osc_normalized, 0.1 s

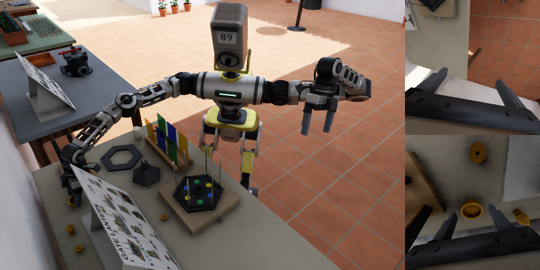R 606 -519 38, 22 -16 -96, 58 81 0, 72. L 347 340 323, 39 0 -92, -65 71 -28, 110. Base. Camera 1138 143 873, -76 -19 -62, -24 97 -1

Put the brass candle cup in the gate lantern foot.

[0.001, -0.001, -0.019, 0.000, 0.000, 0.000, -0.31, 0.000, 0.000, 0.000, 0.000, 0.000, 0.000, -1.00, 0.000, 0.000, 0.000]
